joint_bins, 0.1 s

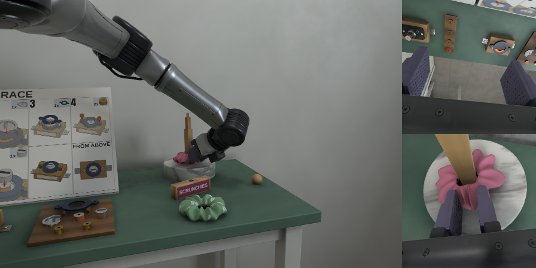R joints 85 20 129 78 130 91 -138, 505 -589 67, 75 34 -57, 42 -91 0, 23. L joints 95 31 -79 113 99 -100 83, 446 87 332, 0 0 -100, 0 -100 0, 94. Torso joints 390. Camera -355 -331 298, 94 -30 -18, -30 -95 -1

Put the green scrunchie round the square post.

128 128 128 128 128 128 128 82 128 128 128 128 128 128 128 255 128
